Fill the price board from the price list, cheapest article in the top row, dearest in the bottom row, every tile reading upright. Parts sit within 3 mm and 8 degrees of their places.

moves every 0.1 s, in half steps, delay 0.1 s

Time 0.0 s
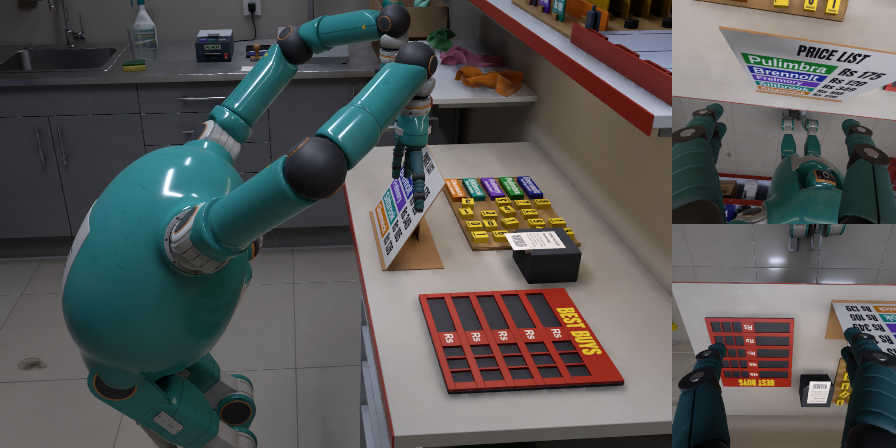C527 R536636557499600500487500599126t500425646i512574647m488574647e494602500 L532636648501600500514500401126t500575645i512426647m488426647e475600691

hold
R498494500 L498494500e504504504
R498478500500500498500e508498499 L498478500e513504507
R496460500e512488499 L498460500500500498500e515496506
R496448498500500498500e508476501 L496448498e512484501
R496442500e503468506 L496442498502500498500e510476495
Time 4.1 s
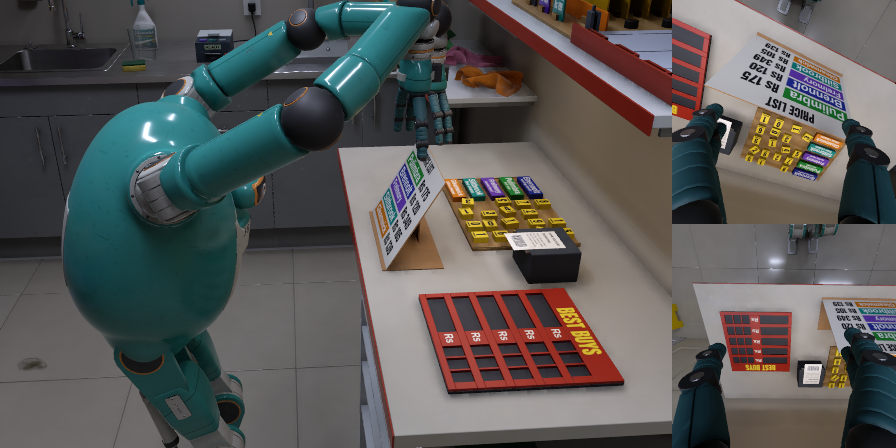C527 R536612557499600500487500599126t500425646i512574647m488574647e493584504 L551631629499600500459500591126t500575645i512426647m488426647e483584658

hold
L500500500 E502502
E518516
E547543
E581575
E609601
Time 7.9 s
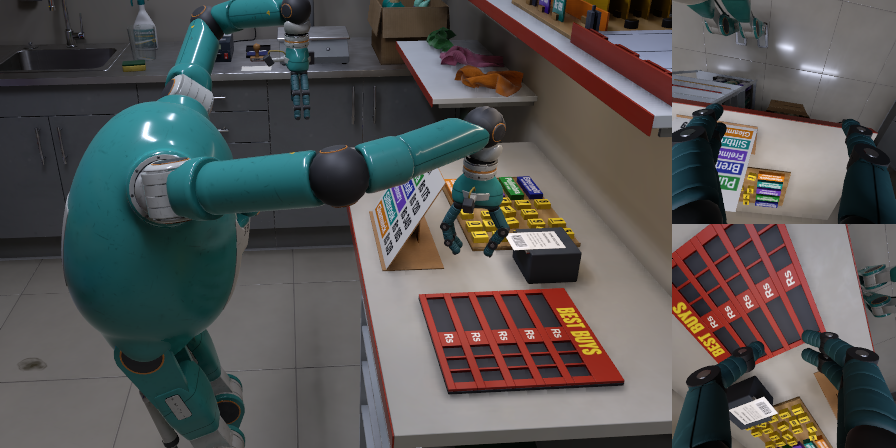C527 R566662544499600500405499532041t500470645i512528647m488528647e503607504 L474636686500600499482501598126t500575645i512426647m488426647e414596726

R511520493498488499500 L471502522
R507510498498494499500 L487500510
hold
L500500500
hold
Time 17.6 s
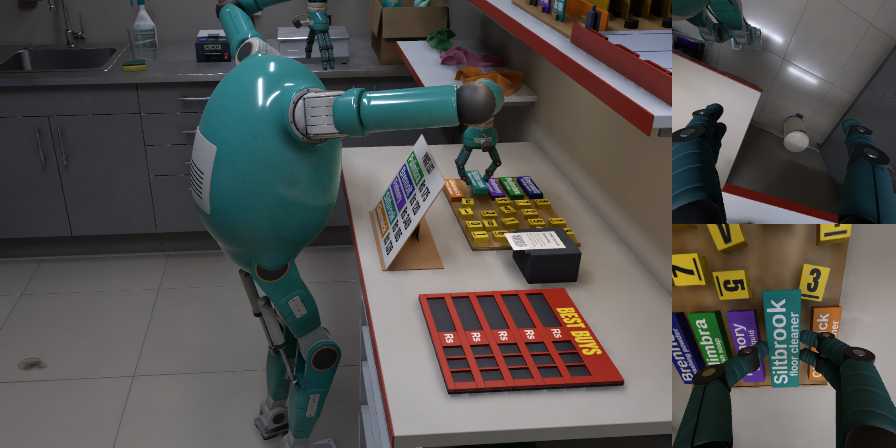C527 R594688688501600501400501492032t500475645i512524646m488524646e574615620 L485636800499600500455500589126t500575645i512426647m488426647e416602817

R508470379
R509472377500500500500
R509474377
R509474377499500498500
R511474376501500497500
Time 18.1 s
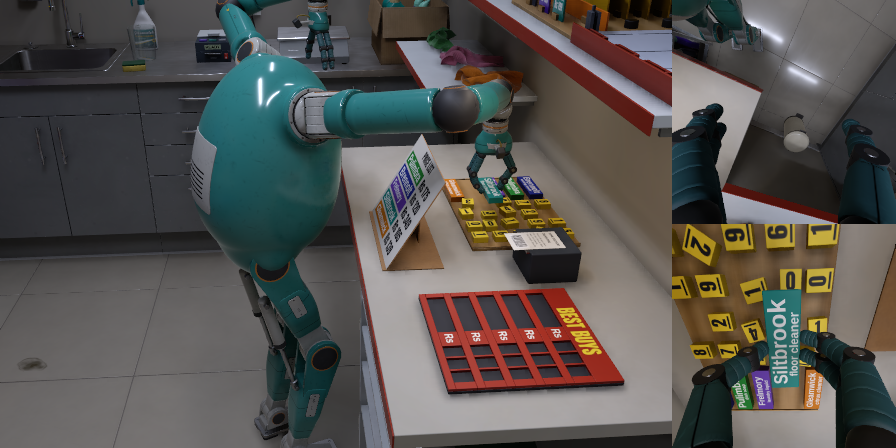C527 R596680655502600501400502492032t500475645i512524646m488524646e560609593 L485636800499600500455500589126t500575645i512426647m488426647e416602817

R509474377
R509474377
R511476376499500498500
R511484376
R511494376501500497500
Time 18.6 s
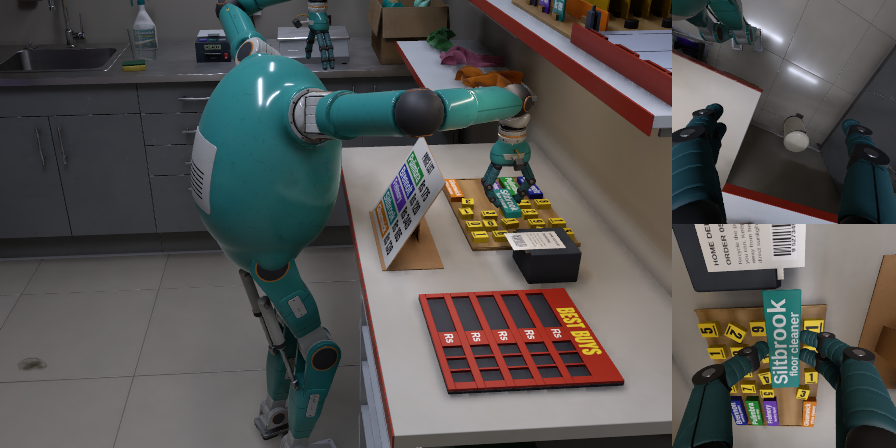C527 R599673621504600502400504492032t500475645i512524646m488524646e540605575 L485636800499600500455500589126t500575645i512426647m488426647e416602817

R511500374
R511500374
R511502374499500498500e467502485
R512502374
R513504375501500497500
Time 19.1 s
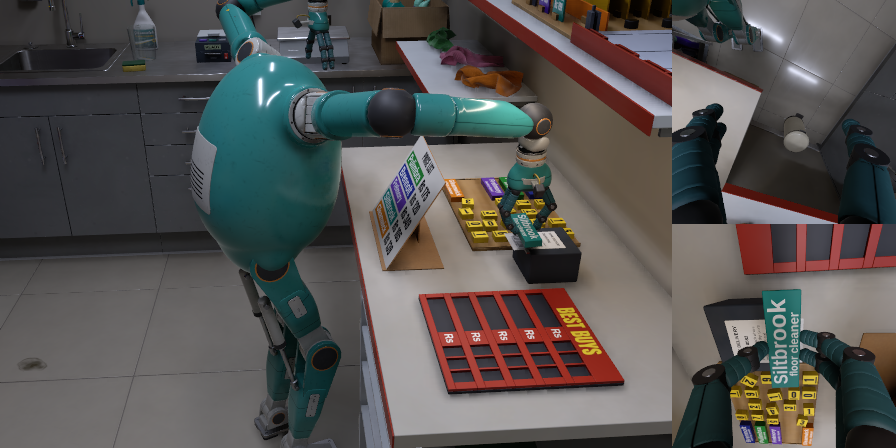C527 R601674587505600503400505492032t500475645i512524646m488524646e527603569 L485636800499600500455500589126t500575645i512426647m488426647e417602817

R511508376
R508532386499500498500
R508554403499500498500
R507566429
R506566453499500498500
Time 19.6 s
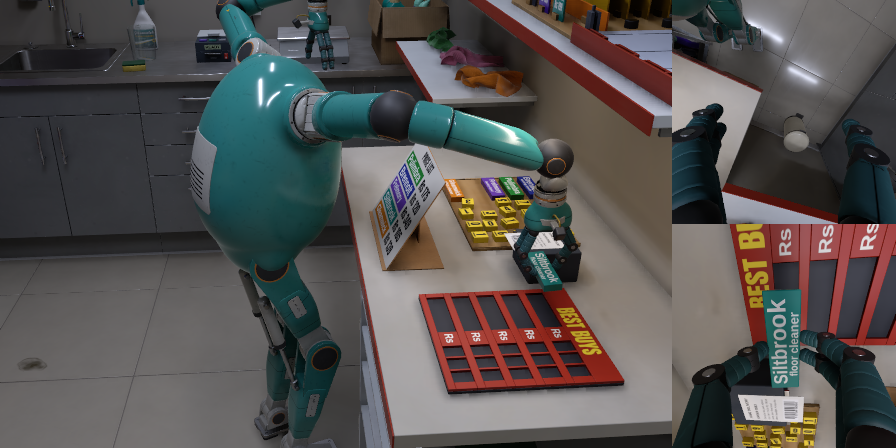C527 R604680558506600504401507492032t500475645i512524646m488524646e528605569 L485636800499600500455500589126t500575645i512426647m488426647e417603818

R502552471
R500534483
R501516491
hold
hold
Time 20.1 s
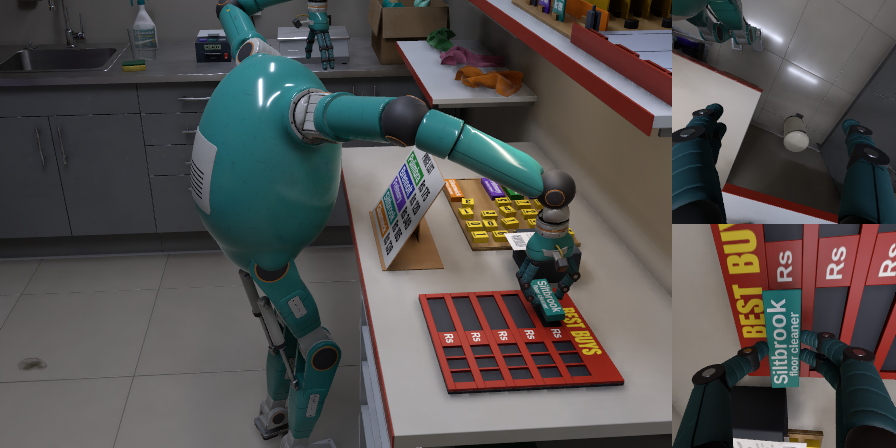C527 R604692550507600504401507492032t500475645i512524646m488524646e534608571 L485636800499600500455500589126t500575645i512426647m488426647e417603818

hold
R497504503
R496506506498498501500
R497510503
R500512500
R500514500
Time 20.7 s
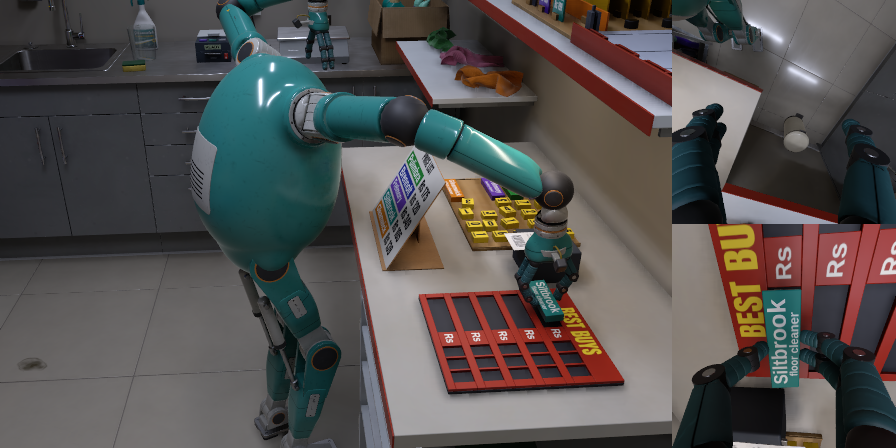C527 R604692551507600503401507491032t500475645i512524646m488524646e534608571 L485636800499600500455500589126t500575645i512426647m488426647e417603818

R500512500
R497508499
R497504497498500501500
R499506498495500508500
R504510500492500514500
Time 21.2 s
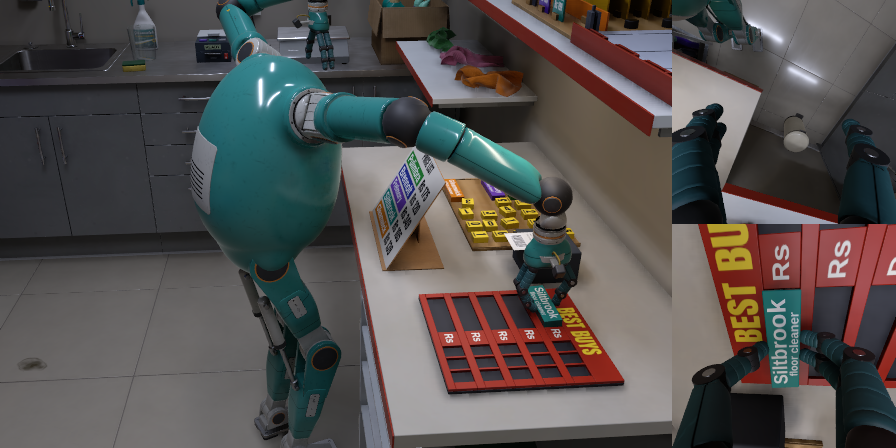C527 R603696551507600503401507491032t500475645i512524646m488524646e534608571 L485636800499600500455500589126t500575645i512426647m488426647e417603818

R504508500495500510500
hold
R500500500
hold
Rt500506499i500495499m500495499
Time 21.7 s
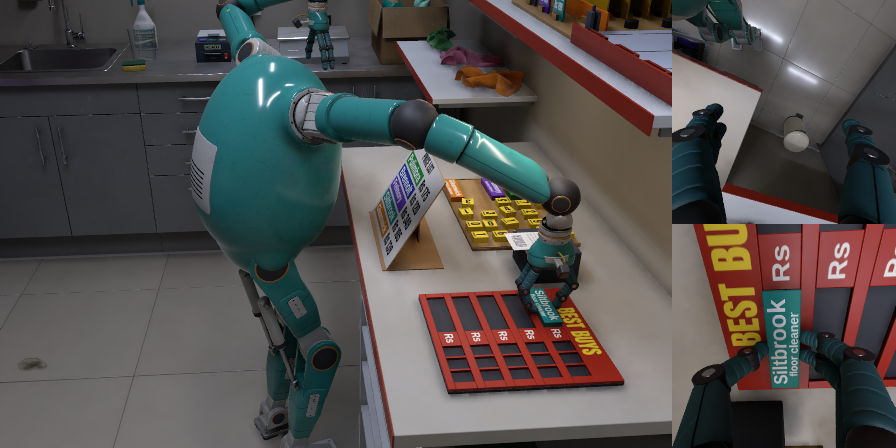C527 R604697551500600499400500491032t500475645i512524646m488524646e538610573 L485636800499600500455500589126t500575645i512426647m488426647e417603818

R500502500t500502500i500498500m500498500
Rt500499500i500501500m500501500
Rt500498500i500502500m500502500
R500498500t500498500i500503500m500503500
R500484500i500503500
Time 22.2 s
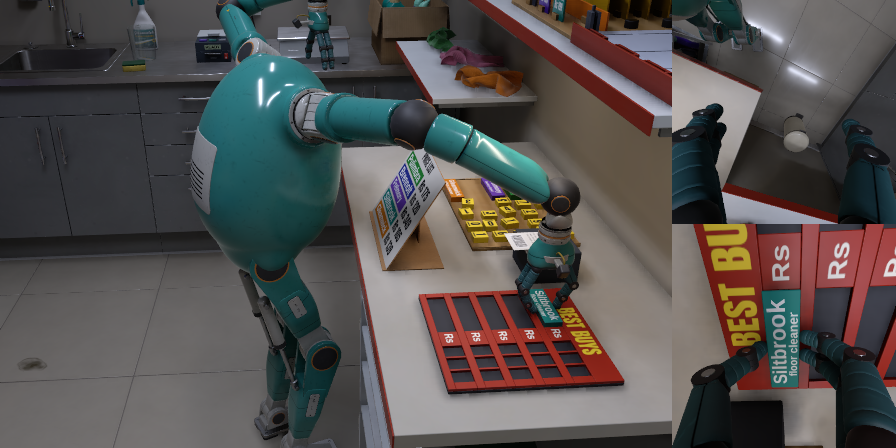C527 R604697551500600499400500491034t500473646i512524646m488524646e538610572 L485636800499600500455500589126t500575645i512426647m488426647e417603818

R501470504
R505460524t500499500m500502500
R510454550
R515442574t500499500
R517434590
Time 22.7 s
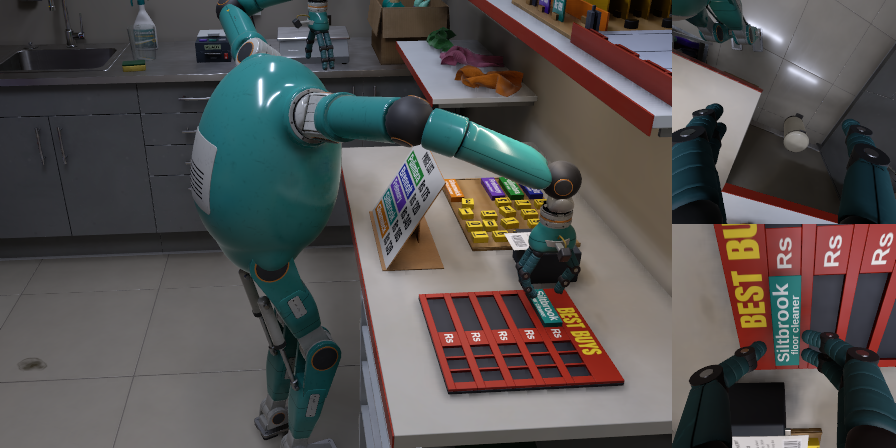C527 R605689556500600499400500491039t500472646i512528646m488527646e536608572 L485636800499600500455500589126t500575645i512426647m488426647e417603818

R519438602
R520454610
R523476618
R525492623
R524500626e547500534
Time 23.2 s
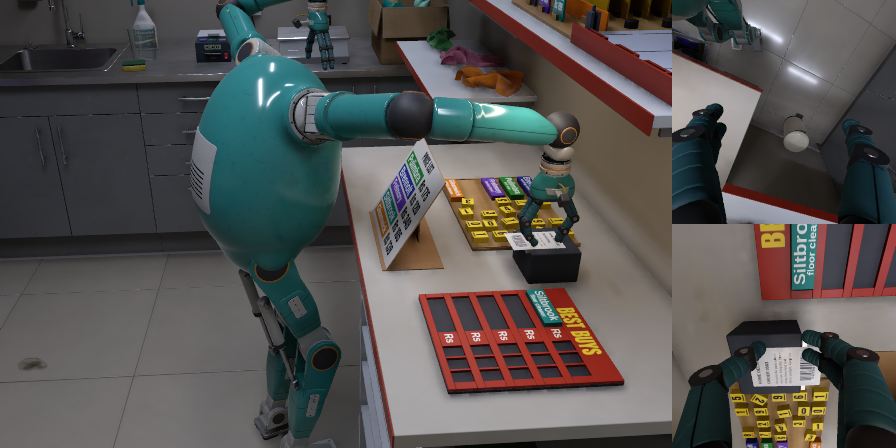C527 R611675584500600499400500491040t500471646i512528646m488528646e538606573 L485636800499600500455500589126t500575645i512426647m488426647e417603818

R524500626500502500500
R524502626
R523512624
R525514623
R522518622e559506566
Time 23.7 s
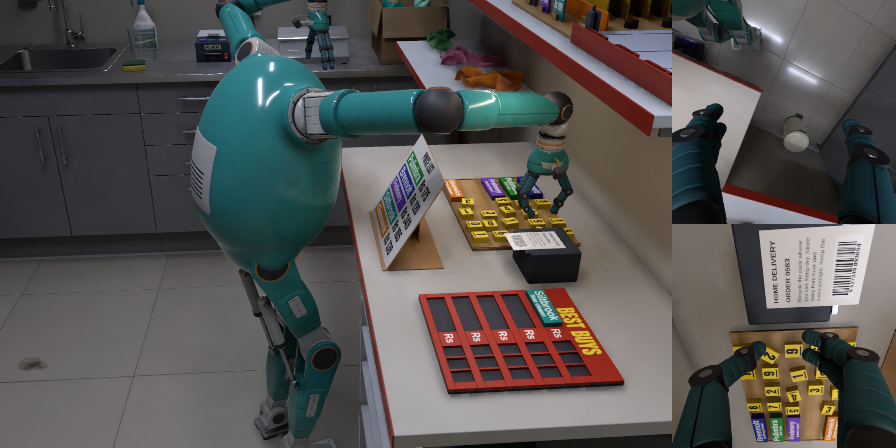C527 R617676619500600499400500492040t500471646i512528646m488528646e552607585 L485636800499600500455500589126t500575645i512426647m488426647e417602817

R523518624e558506574
R523518624502500499500e555510580
R523518624
R523522624
R525518623
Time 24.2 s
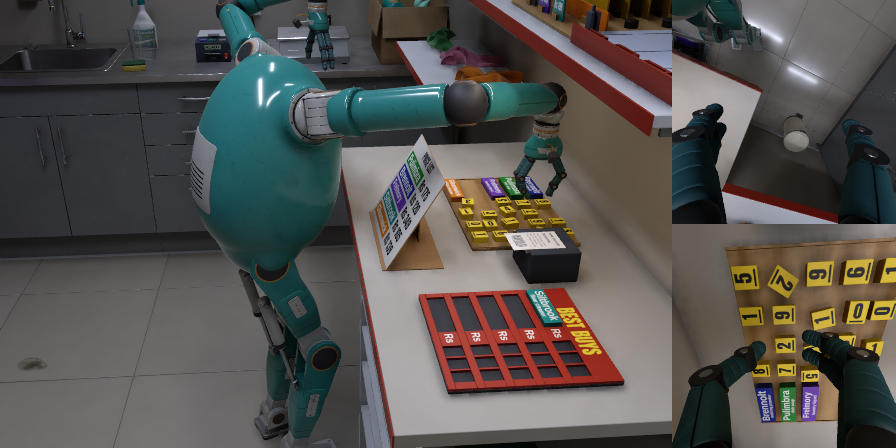C527 R624682652500600499400500492040t500471646i512528646m488528646e568610605 L485636800499600500455500589126t500575645i512426647m488426647e417602818

R525518623
R523520624
R522520622502502499500
R519522602
R515524580
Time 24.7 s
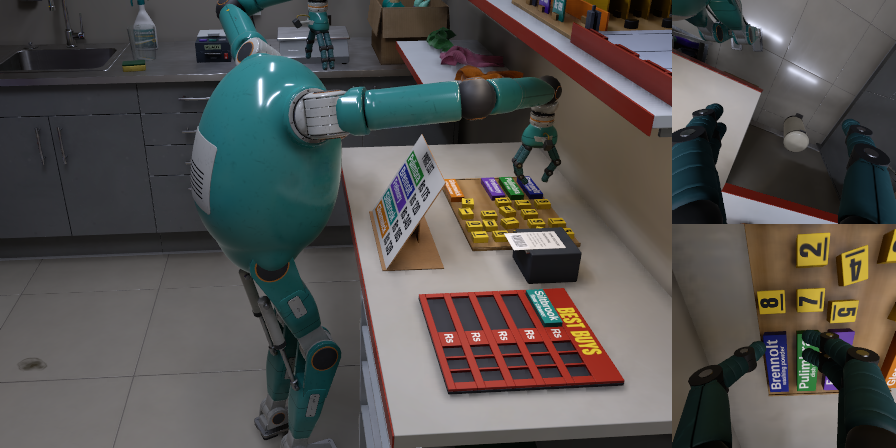C527 R631687686500600500400500493040t500471646i512528646m488528646e577617636 L485636800499600500455500589126t500575645i512426647m488426647e417602818

R511522553
R507520531
R503512514
hold
hold
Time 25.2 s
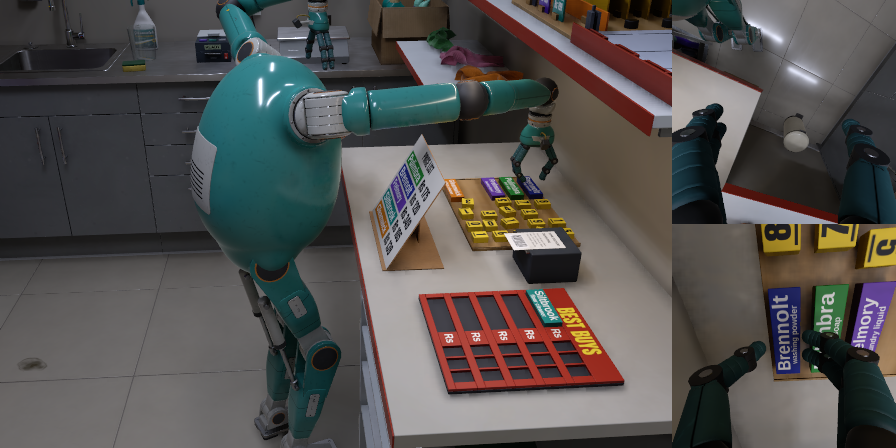C527 R633692699500600500400500493040t500471646i512528646m488528646e576623652 L485636800499600500455500589126t500575645i512426647m488426647e417602818

hold
R499510498
R497520497500498500500
R497526497
R500522500t500505500i500496500m500496500
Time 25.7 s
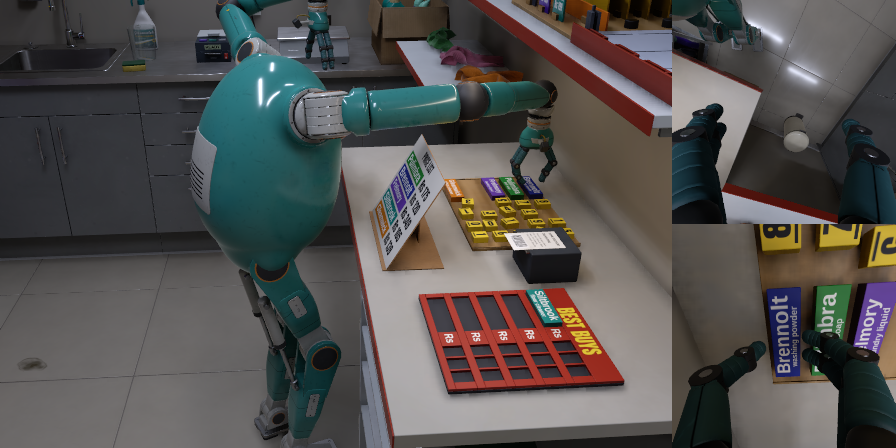C527 R633694699500600500400500492040t500471646i512528646m488528646e577624651 L485636800499600500455500589126t500575645i512426647m488426647e417602818

R500516500m500495500
R498510501t500505500i500496500
Rt500501500i500501500m500501500
Rt500504499i500498500m500498500
Rt500508498i500496499m500496499
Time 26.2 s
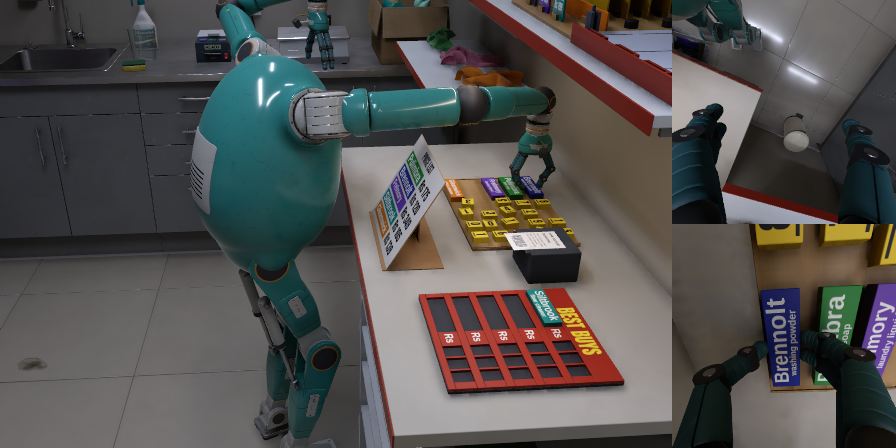C527 R633698699500600500400500492034t500474646i512525646m488525647e577626651 L485636800499600500455500589126t500575645i512426647m488426647e417602817

Rt500510497i500493498m500493498
Rt500509497
Rt500509497i500493498m500493498
R500496500
R500480500
R500462494
R494454472
